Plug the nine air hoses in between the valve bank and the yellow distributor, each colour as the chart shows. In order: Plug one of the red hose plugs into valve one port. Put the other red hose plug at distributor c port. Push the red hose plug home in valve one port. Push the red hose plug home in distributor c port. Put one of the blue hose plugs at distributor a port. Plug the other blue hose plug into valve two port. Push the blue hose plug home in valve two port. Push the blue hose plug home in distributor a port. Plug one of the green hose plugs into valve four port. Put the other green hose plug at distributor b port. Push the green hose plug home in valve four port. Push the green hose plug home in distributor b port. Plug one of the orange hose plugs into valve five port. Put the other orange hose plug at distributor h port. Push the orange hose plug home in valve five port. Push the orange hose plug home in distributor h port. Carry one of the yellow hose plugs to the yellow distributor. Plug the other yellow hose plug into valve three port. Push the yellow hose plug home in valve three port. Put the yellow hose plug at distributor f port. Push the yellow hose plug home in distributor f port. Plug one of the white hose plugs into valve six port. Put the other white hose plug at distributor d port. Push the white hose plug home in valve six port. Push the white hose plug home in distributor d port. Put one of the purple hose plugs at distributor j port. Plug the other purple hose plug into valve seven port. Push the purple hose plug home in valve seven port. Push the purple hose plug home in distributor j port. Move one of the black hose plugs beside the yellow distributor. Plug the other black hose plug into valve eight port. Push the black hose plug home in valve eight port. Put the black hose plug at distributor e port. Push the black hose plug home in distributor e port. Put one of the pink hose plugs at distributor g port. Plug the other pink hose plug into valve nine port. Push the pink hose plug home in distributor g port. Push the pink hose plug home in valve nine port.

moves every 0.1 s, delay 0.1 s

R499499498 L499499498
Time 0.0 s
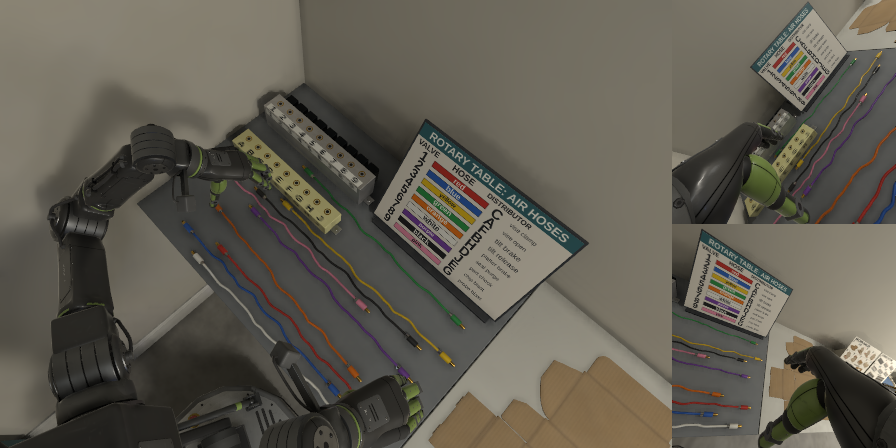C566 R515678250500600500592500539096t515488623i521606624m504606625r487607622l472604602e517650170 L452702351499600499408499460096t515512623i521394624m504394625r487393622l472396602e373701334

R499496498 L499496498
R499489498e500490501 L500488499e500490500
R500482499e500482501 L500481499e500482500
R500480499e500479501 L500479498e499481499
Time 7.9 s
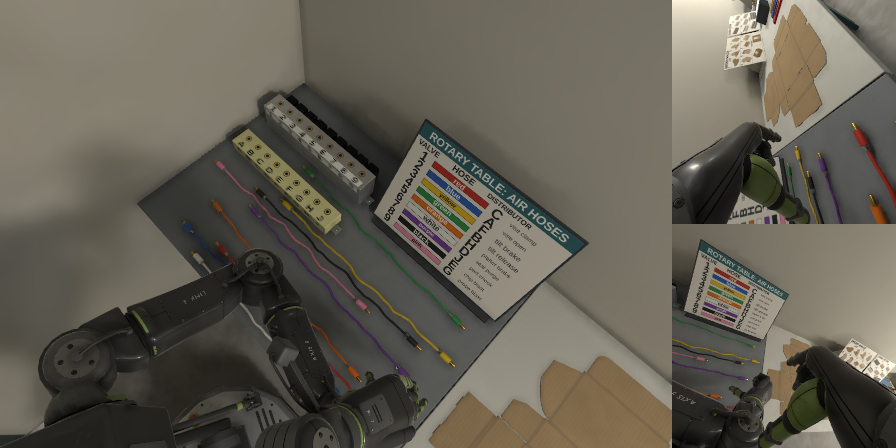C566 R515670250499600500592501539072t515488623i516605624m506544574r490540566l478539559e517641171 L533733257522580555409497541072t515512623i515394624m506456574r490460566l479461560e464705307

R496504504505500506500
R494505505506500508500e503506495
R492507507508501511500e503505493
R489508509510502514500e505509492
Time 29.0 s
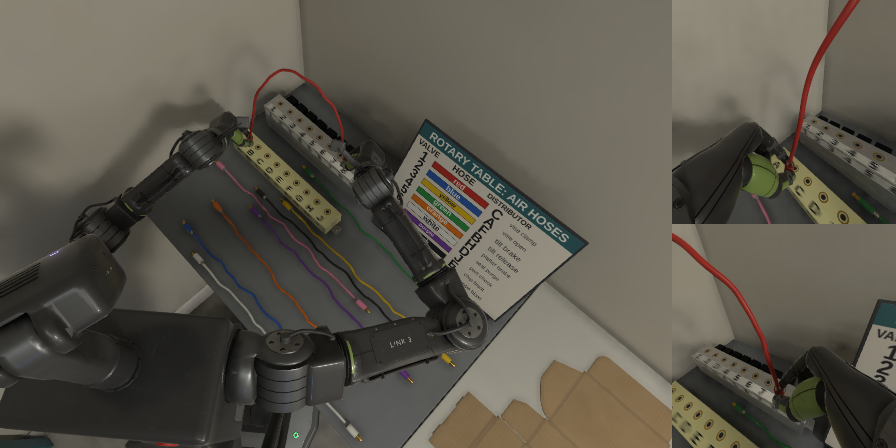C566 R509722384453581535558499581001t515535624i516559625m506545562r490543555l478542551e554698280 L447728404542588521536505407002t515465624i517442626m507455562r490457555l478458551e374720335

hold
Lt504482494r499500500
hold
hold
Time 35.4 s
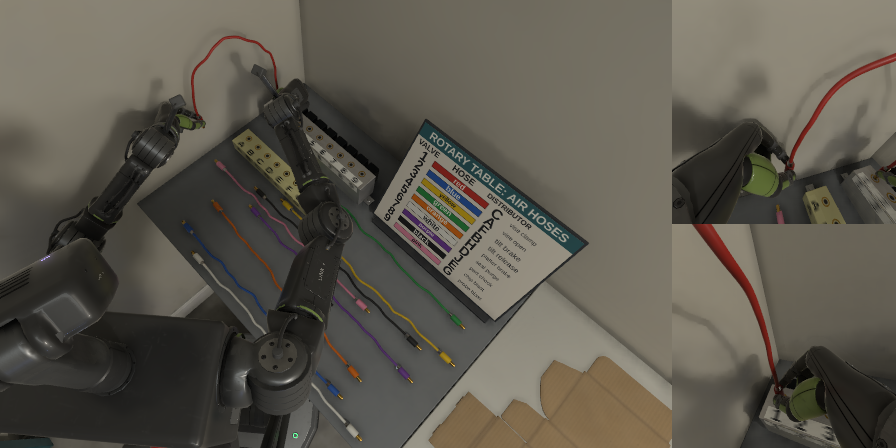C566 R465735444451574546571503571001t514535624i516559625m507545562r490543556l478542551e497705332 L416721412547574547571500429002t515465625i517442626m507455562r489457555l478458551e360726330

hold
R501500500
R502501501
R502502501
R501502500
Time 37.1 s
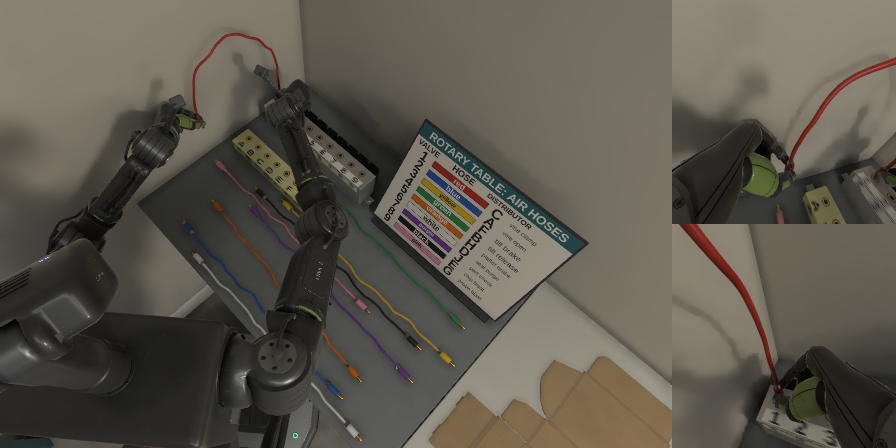C566 R466737446451575545571503571001t516536624i516558625m507545562r490543556l478542551e495704333 L416721412547574547571500429002t516465624i516442626m507455562r489457555l478458551e360726331

hold
Rt504536481
hold
hold
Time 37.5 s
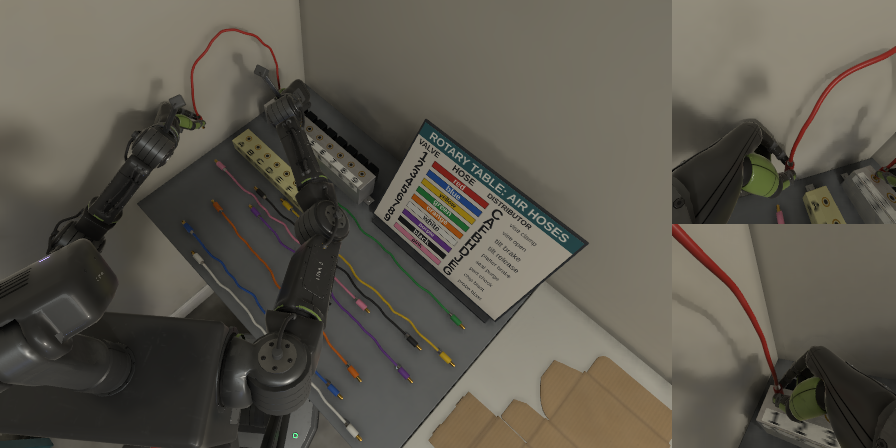C566 R466737446451575545571503571000t516537624i516558625m507545562r490543556l478542551e495704333 L416721412547574547571500429002t516465624i516442626m507455562r489457555l478458551e360726331

R500502497
R500505497
R500507497 Lt501482493
R500509497
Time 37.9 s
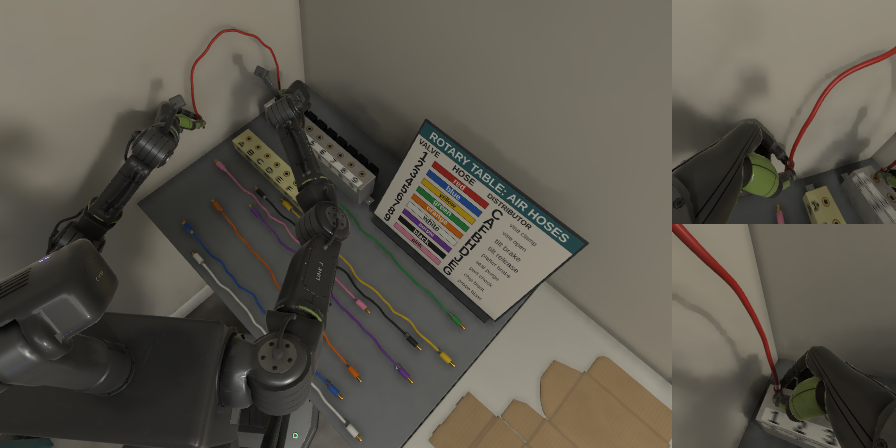C566 R466737445451574546571503571000t516537624i516559625m507545562r490543556l478542551e495705332 L416721412547574547571500429002t516465624i516442626m507455562r489457555l478458551e360726331

hold
hold
hold
hold
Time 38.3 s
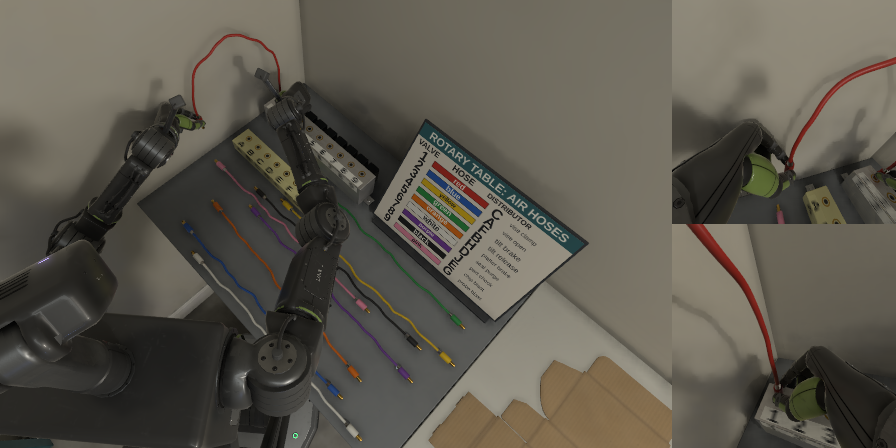C566 R466738445451574546571503571000t516537624i516558625m507545562r490543556l478542551e495706332 L416721412547574547571500429002t516465624i516442626m507455562r489457555l478458551e360726331

R500504498t502532484i507466481
R500502499t500515495i503484494
R500499499t500499500i500501500
R500496498t500498500i499503500
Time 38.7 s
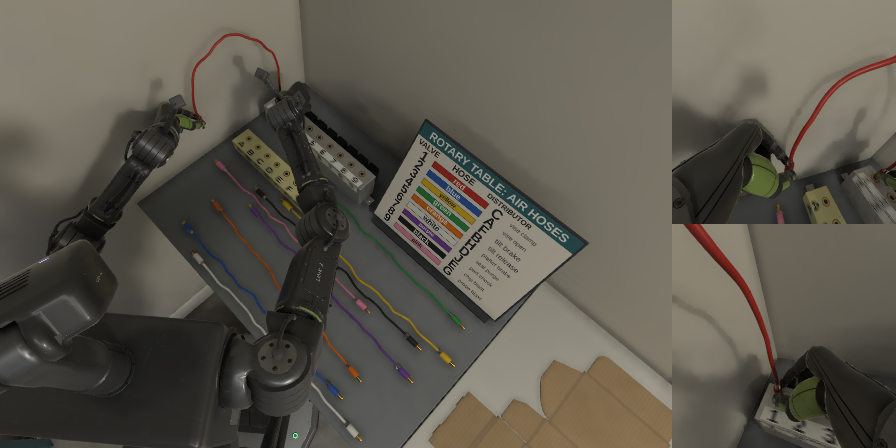C566 R466738445451575545570503571001t516536624i516559625m507545562r490543556l478542551e495705332 L416721412547574547571500429002t516465624i516442626m507455562r489457555l478458551e360726331

R501491497t500496500i499504500
R501487496t500494500i499505500m500500502r500499502l500499501 Lt500482494
R501489497m500499507r500499504l501498505
Rt500497500i500501500m500499505r500497505l500499504
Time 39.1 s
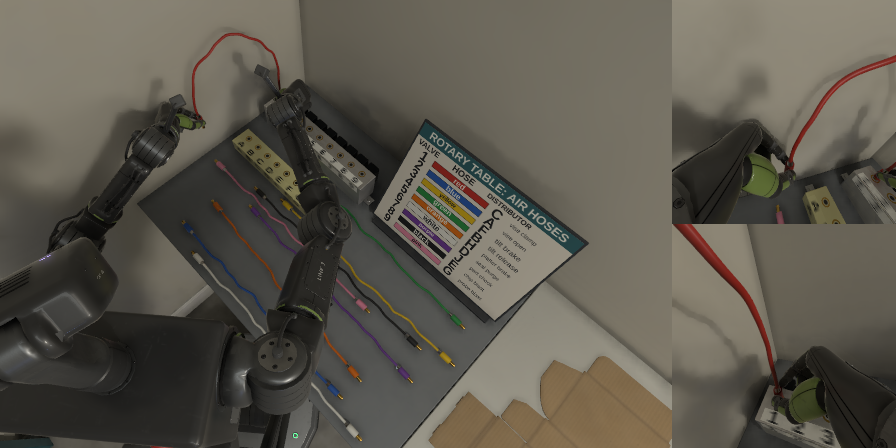C566 R466735445451575545571503571009t516530624i515564625m507545564r490542557l478541551e497705332 L416721413547574547571500429002t515465624i516442626m507455562r489457555l478458551e360726331

Rm500499507r500498506l501498504
Rm500500505r500500504l501498503
R499498498m500500505r500501504l501499503
Rr500500502
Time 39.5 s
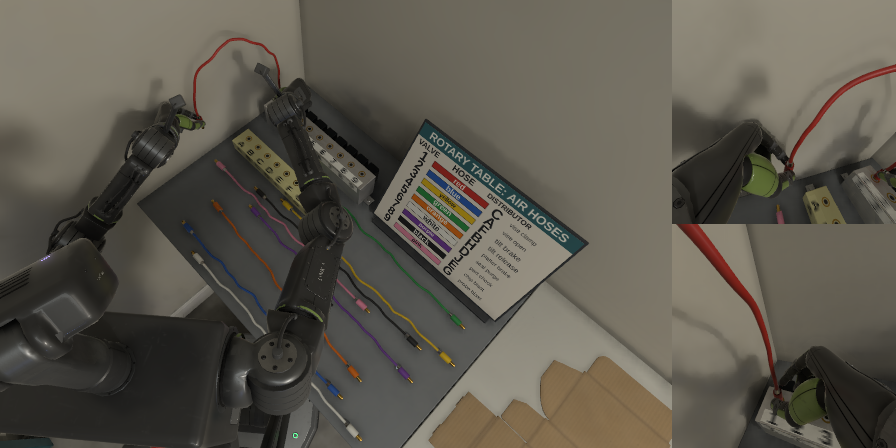C566 R466735445451575545571503571010t516529624i515564625m507544572r490541563l479539557e497705332 L416721413547574547571500429002t515465624i516442626m507455562r489457555l478458551e360726331

R500499499t499505500i500495500m499500502r500499502l500501502
R500499501501500500500
R499497502t500505500i501495500r500500501l500500501
R500496500t500505500i501494500
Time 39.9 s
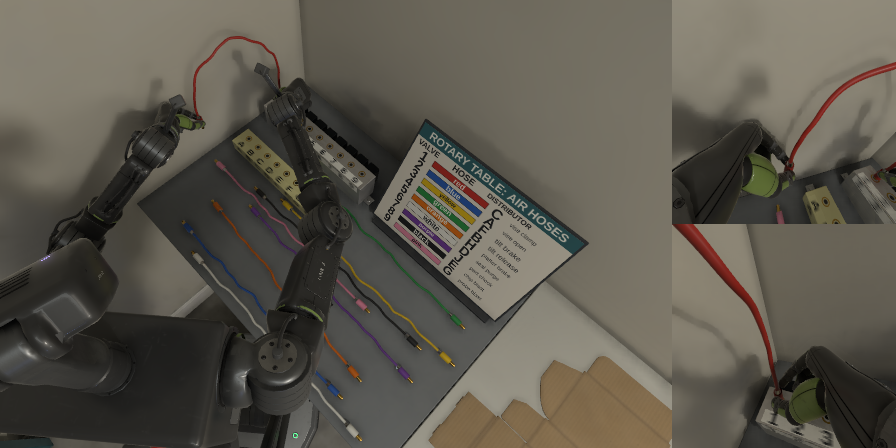C566 R466735445451575546570503571004t515533624i515560626m506544574r490540566l479539559e496704332 L416721412547574547571500429002t515465624i516442626m507455562r489457555l478458551e360726331

Rt500504500
Rt500505500i500494500
R500500498t500505498i500494498
Rt502516494i503484493m501500498r500500498l500500498
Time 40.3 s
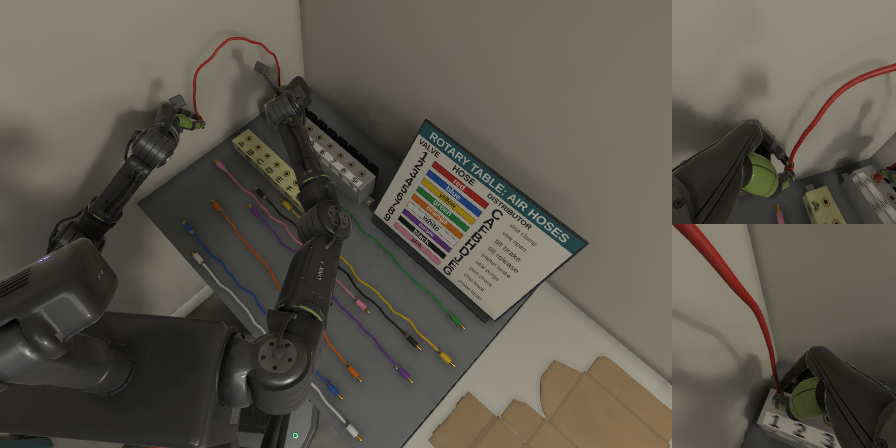C566 R466734446451574546571503571000t515536625i516556626m506544574r490540566l479539559e496704332 L416721412547574547571500429002t515465624i516442626m507455562r489457555l478458551e360726331

R500503498t503528488i506472486m501500497r500500497l501500497
R499505498t503531486i506469484m500500497r500500497
R500508497m500500497r500500497l501501497
R500513497m500500497r500500497
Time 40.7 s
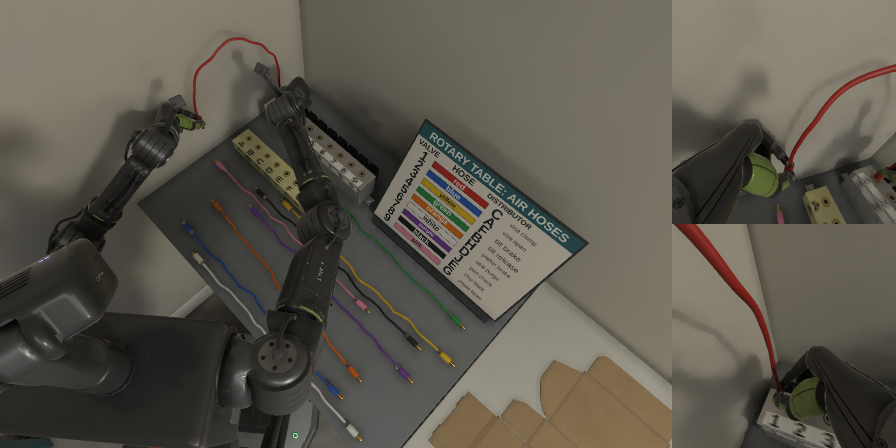C566 R466734445451574546570502571000t516538624i516555626m506544571r490540563l479539557e496705332 L416721412547574547571500429002t515465624i516442626m507455562r489457555l478458551e360726331

R501516497m500500497r500500497l500500498
R501519497m500500497r500500497l500500498e498503499
R503522497e499503499
R503524497m500500497r500501497l500501498
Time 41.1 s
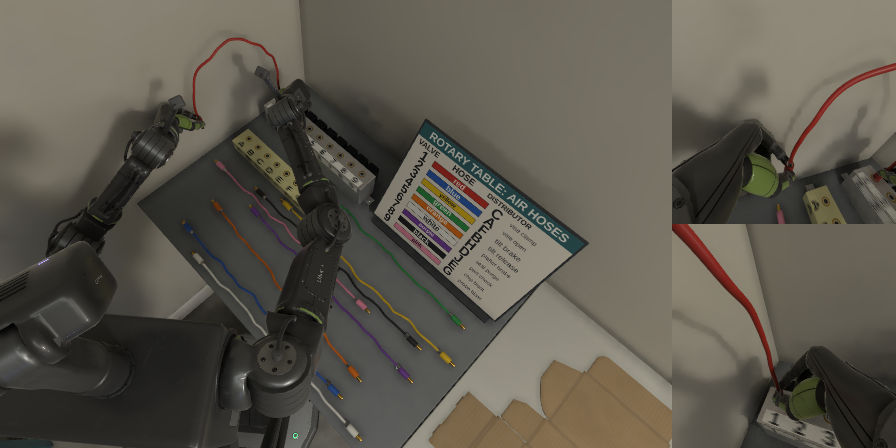C566 R466736445451573547570502571000t516538624i517555626m506544567r490540560l479540554e497705332 L416721412547574547571500429002t515465624i516442626m507455562r489457555l478458551e360726331

R504524496
Rm500500497l500501498
Rt502530486m500501498r500501499
hold
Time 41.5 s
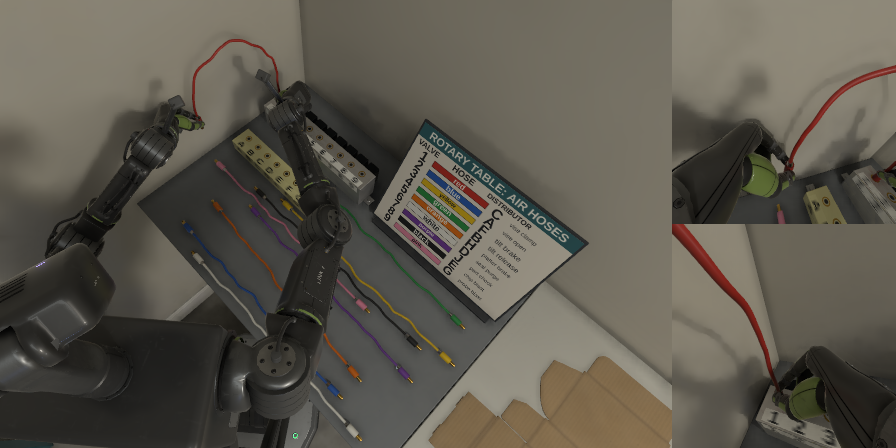C566 R466737445450572548570501571000t517538624i517555626m506544564r490541557l478541551e497706332 L416721412547574547571500429002t515465624i516442626m507455562r489457555l478458551e360726331

hold
R501513498496501498500t502527488i504473486 L507503497500499500500
R499503498t500513495i501488494m500499504r499500503l501499502 L514506493500497500500
R499498498t499496499i499505499m500499509r499501505l500499505 L521508489500497500500
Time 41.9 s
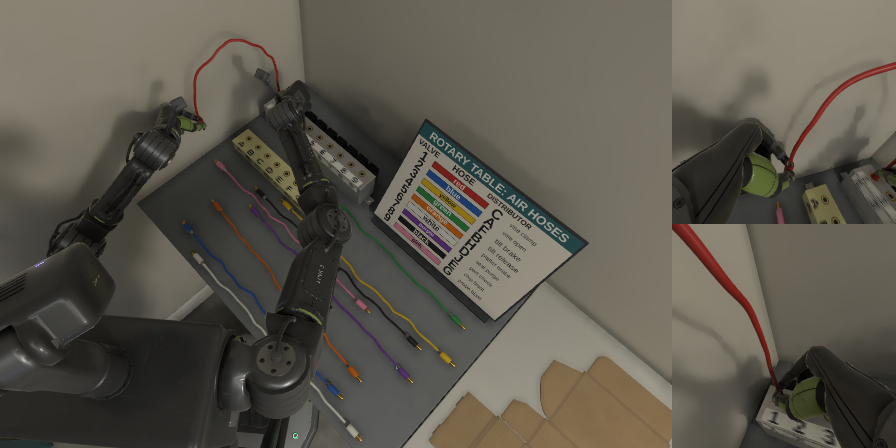C566 R466736445451574547571502571000t516538624i517555626m506544564r490541557l479541552e496705332 L419722411546574548572500431002t514465624i516442626m507455562r489457555l478458551e363727330

R501494497t499490500i498511499m500499506r500499507l501498507 L524508486501496500500
R507486489t499489500i499512500r500500504l500499506 L524508483501496500500
R512477481501500500500t499491501m500500502 L524508482500496500500e519503497
R518470474502499499500t500497501i500503501r500500502 L525509483500496500500e520502497
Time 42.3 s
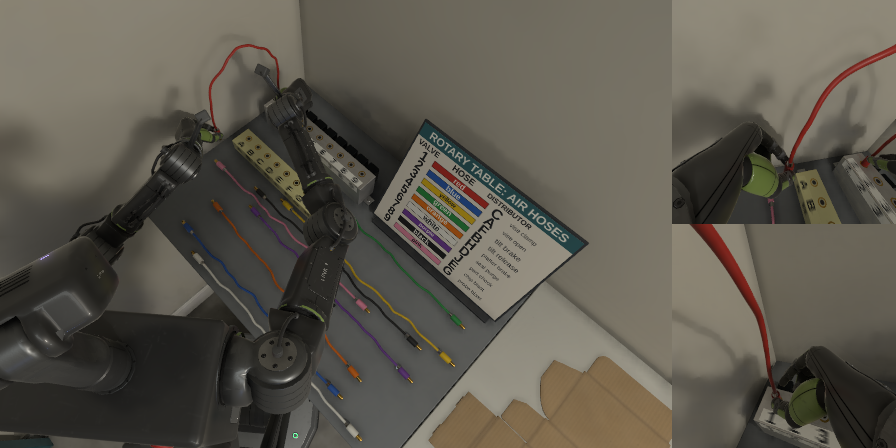C566 R469731442452574546571502570013t515527624i515567625m506543571r490541564l479539559e503706330 L429727405544574551576500435002t514465624i516442626m507455562r489457555l478458551e371729328

R522467469502498500500m500500502 L525509485500496500500e521502496
R524473464502495504500m500500502 L524510485500496500500
R524483461501490508500t500501500r500499501 L523510486500496500500
R522491461501487510500i499499500e544506466 L524513488500496500500e517496501
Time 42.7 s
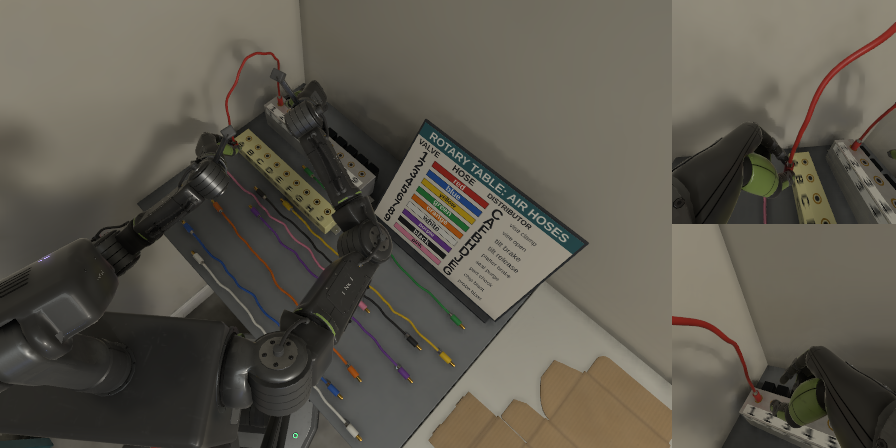C566 R479720427445570544565504576014t515527625i516567626m507543574r490541566l478539559e522708320 L440731399540574554580500440002t514465624i516442626m507455562r489457555l478458551e381731326

R520494462502486512500e540504464 L523515492500497500500e511489508
R519496462502486513500 L517517503t503480492i504520492e506486511
R518496464502487512500 L510518512t503476490i504523490e502485512
R514497471501489510500 L505515513t504473488i505527487e501486511
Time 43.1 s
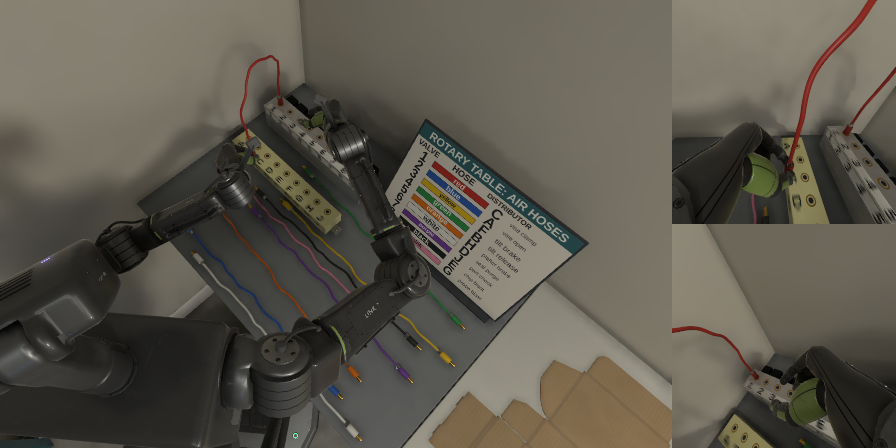C566 R487719412427559535550511586013t515527625i515567626m507543574r490540566l479539559e535709307 L449738399538574555582501443001t515465624i518442626m507455562r489457555l478458551e384727329

R510497479501491507500 L503511509t504470486i503531484e502488509
R505497488501495504500 L501505504t506467484i504534481e502492506
L499500501499500500500t506468485i506532483
Lt505476490i504525489m500500499
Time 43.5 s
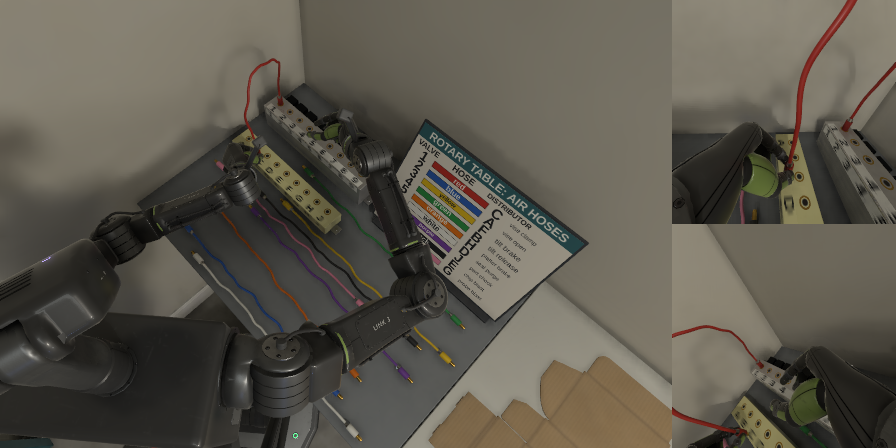C566 R490718404419552528540514591013t515527625i515567626m507543574r490540566l479539559e542709298 L450742403538574555582500443000t513464624i516442626m507455562r489457555l478458551e383722333

Lt505483494i503518493
hold
Lm500500501
R498498499
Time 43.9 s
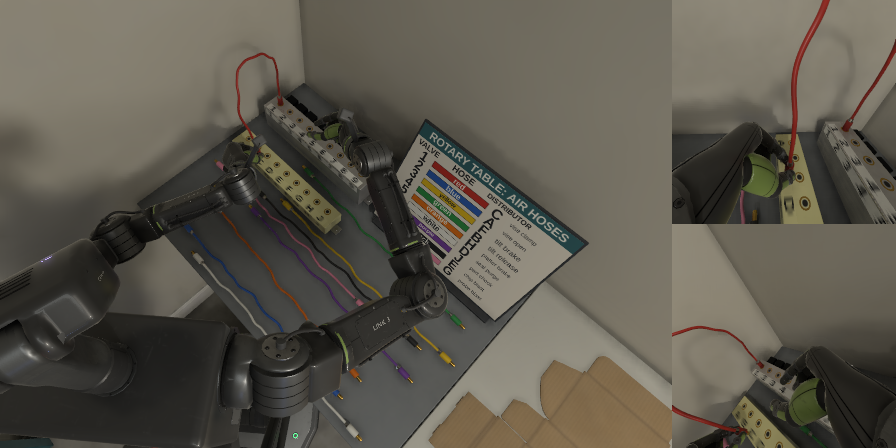C566 R491718405419552528540514591013t515527625i515567626m507543574r490540566l479539559e542709298 L450742403538575555582500443001t516465624i517442626m507455562r489457555l478458551e383722333

hold
L499499499
hold
hold
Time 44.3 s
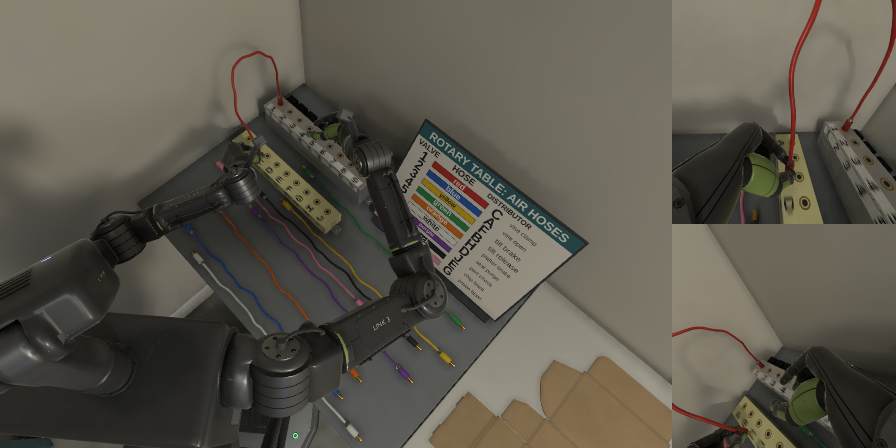C566 R490717405419552528540514591013t515527625i515567626m507543574r490540566l479539559e542709298 L450742403538575555582500443001t516465624i516442626m507455562r489457555l478458551e384722333

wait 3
Lt501482494
hold
L500499499
L503501503e506493504
L507503508500500502500e509486507
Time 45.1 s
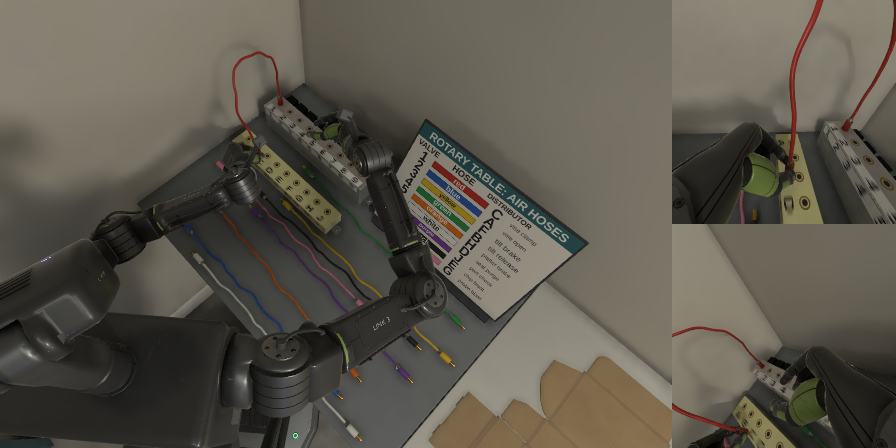C566 R490717405419552528540514591013t515527625i515567626m507543574r490540566l479539559e542709298 L451743403538575555582500443001t516465624i516442626m507455562r489457555l478458551e384721333

L508504509499500503500e512483508
L508504508t502480492i503520492e512484507
L505502506499500501500t502477490i504523489e509487505
L501500503t502478491i503522490e506491504
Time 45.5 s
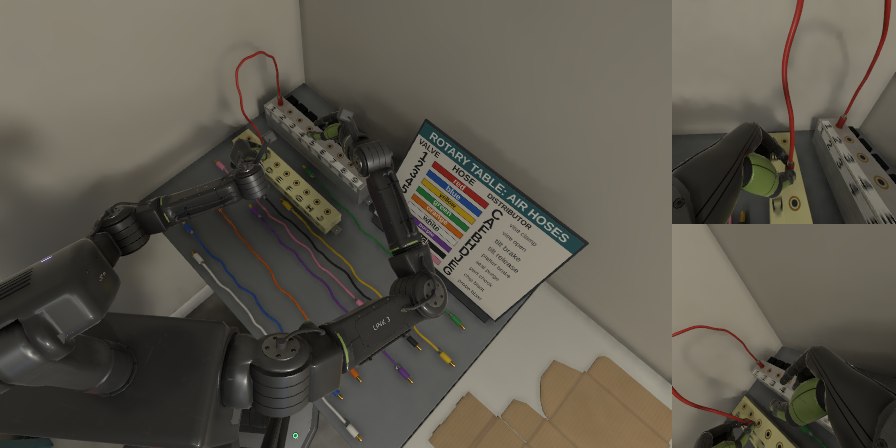C566 R490718405419552528540514591013t515527625i515567626m507543574r490540566l479539559e542709298 L455745407536576554582502443001t516464624i517442626m507455562r489457555l478458551e388714336

L500499500t501482493i503519492
Lt501483494i502518493
Lt502483494
hold
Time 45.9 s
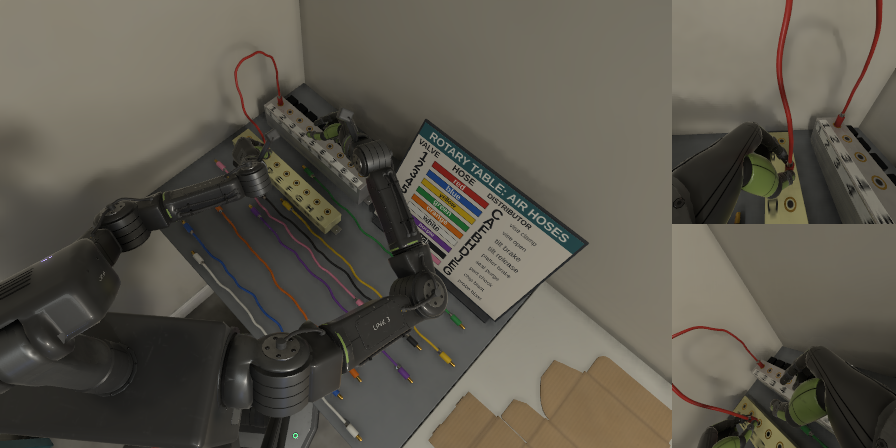C566 R490717405419552528540514591013t515527625i515567626m507543574r490540566l479539559e542709298 L455745408535577553582502443001t515465624i516442626m507455562r489457555l478458551e389714337

hold
hold
hold
hold
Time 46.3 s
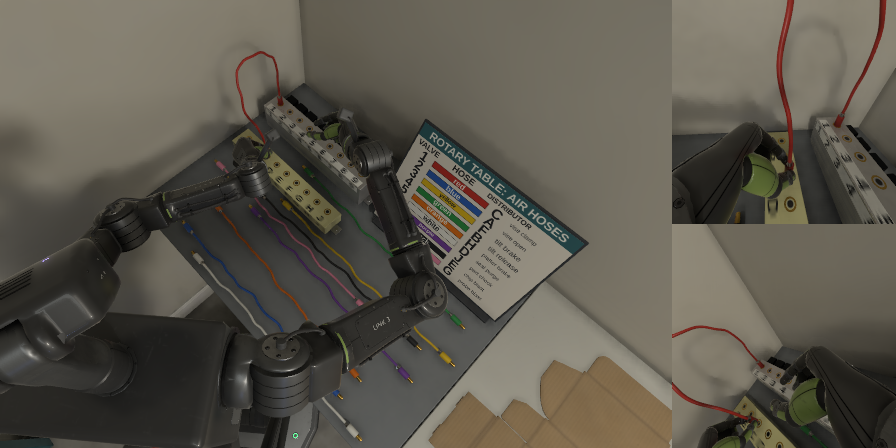C566 R490717405419552528540514591013t515527625i515567626m507543574r490540566l479539559e542709298 L455745408535577553582502443001t515465624i516442626m507455562r489457555l478458551e389714337

hold
hold
hold
L498500500499500499500
L497501500e499496503
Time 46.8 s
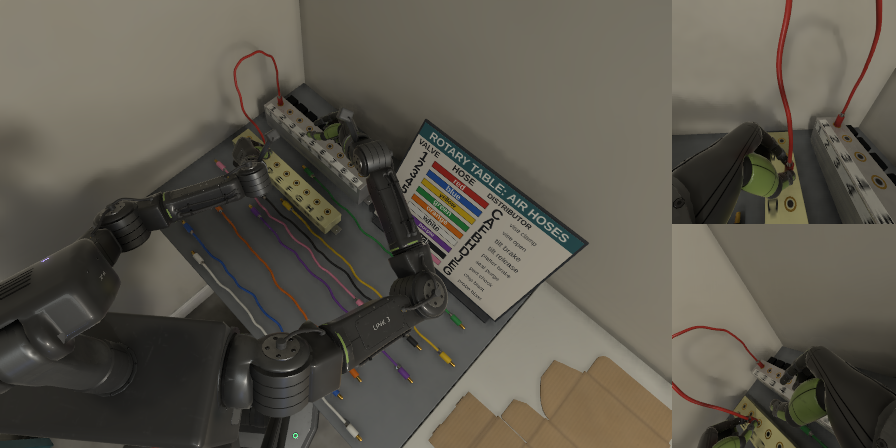C566 R490717405419552528540514591013t515527625i515567626m507543574r490540566l479539559e542709298 L455745408536577553582501443001t515465624i516442626m507455562r489457555l478458551e389714337

L496502500499500499500e498494504
L497502500e499495503
L497502500e499496502
L497503500e500496502
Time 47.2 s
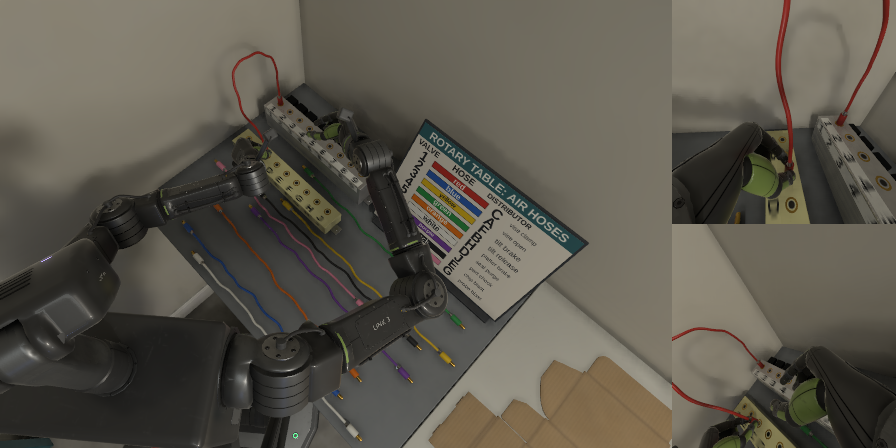C566 R490717405419552528540514591013t515527625i515567626m507543574r490540566l479539559e542709298 L454747408536577552582500443001t515465624i516442626m507455562r489457555l478458551e387712338

Le501497501
hold
hold
hold
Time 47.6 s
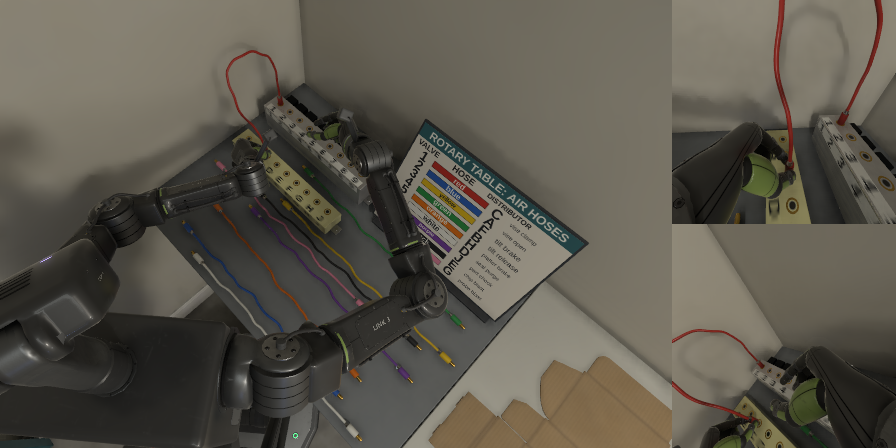C566 R490717404419552528540514591013t515527625i515567626m507543574r490540566l479539559e542709298 L454747409537577552582500443002t516465624i516442626m507455562r489457555l478458551e387711338

hold
hold
L499501499
L500502499e503496502
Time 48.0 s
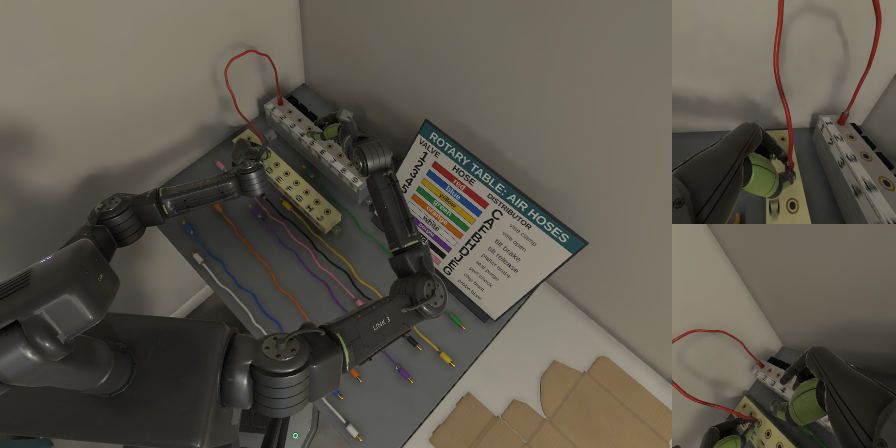C566 R490717405419552528540514591013t515527625i515567626m507543574r490540566l479539559e542709298 L454748409537577552582500443002t516465624i516442626m507455562r489457555l478458551e387711338

L500504498t501478491i504521491e503494503
L500505498t501475489i505525488e503496501
Lt502472487i506529486e503498500
L500504499t502469485i506532483
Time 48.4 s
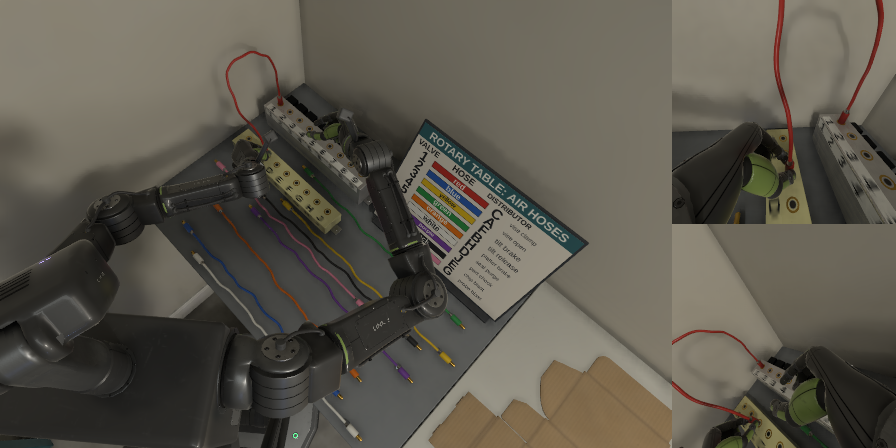C566 R490717404419552528540514591013t515527625i515567626m507543574r490540566l479539559e542709298 L454748408536577553582501443001t516464624i516442625m507455562r489457555l478458551e387709339

Lt503466482i508535480
Lt503464481i508536479
hold
hold
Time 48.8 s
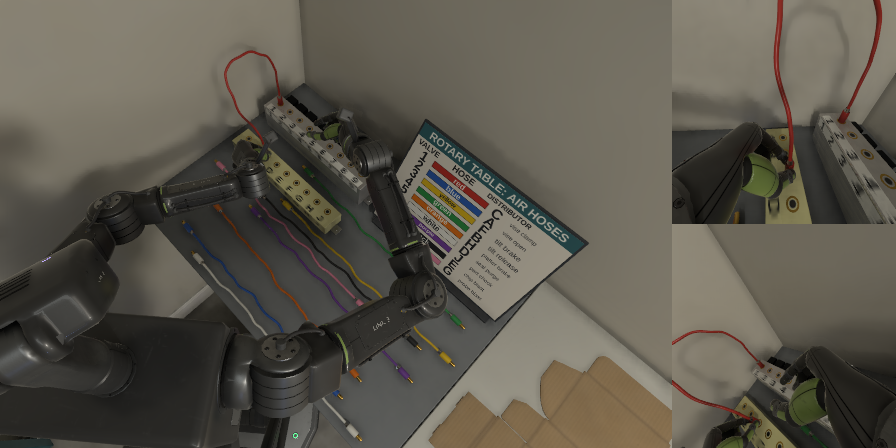C566 R490717404419552528540514591013t515527625i515567626m507543574r490540566l479539559e542709298 L454749408536577553582500443000t516463624i516442625m507455562r489457555l478458551e387709339

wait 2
L500501499
Le502496502
L500502499
L500503499e502496501
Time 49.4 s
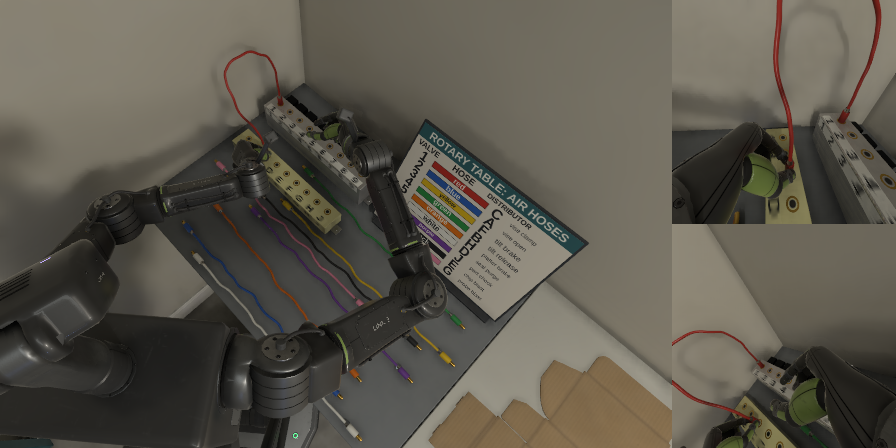C566 R490718404419552528540514591013t515527625i515567626m507543574r490540566l479539559e542710298 L454749409536577553582501443000t516463624i516442625m507455562r489457555l478458551e387708340

Le502496501
L499503498
L499503498499500500500
Lt502465481
